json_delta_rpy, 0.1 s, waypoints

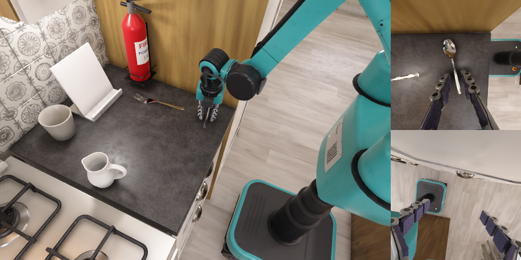R 352 -365 215, 0 0 -100, 0 -100 0, 116. L 533 42 22, 4 -17 -99, -98 -21 0, 26. Camera 375 616 661, 20 -60 -78, -91 -40 7

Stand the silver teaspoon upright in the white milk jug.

{"right": {"position": {"x": 0.2, "y": -0.5, "z": -0.2}, "rotation": {"roll": 0.0, "pitch": -0.1, "yaw": 0.0}}, "left": {"position": {"x": -0.1, "y": -0.2, "z": 0.2}, "grip": 0.00}}
